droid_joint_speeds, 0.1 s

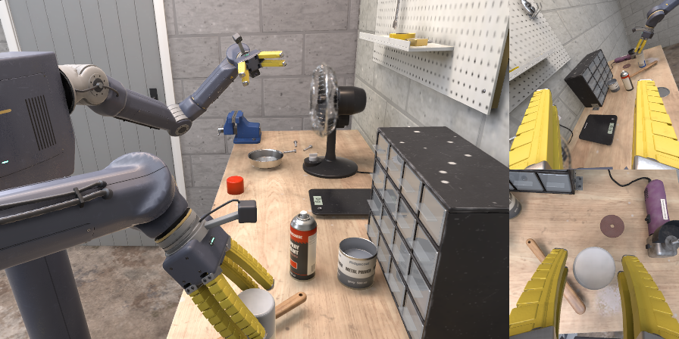R joints 88 40 -94 104 -146 75 40, 721 -166 161, 60 14 -79, 23 -97 0, 77. L joints 1 60 45 100 -81 88 -88, 470 556 401, 68 -73 -7, -70 -62 -36, 110. Camera 878 -536 553, -35 85 -39, 93 37 -3

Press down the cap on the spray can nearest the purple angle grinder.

[0.21, 0.01, 0.07, 0.02, 0.19, 0.16, -0.15, 0.30, 0.00, 0.00, 0.00, 0.00, 0.00, 0.00, 0.00, 0.00]
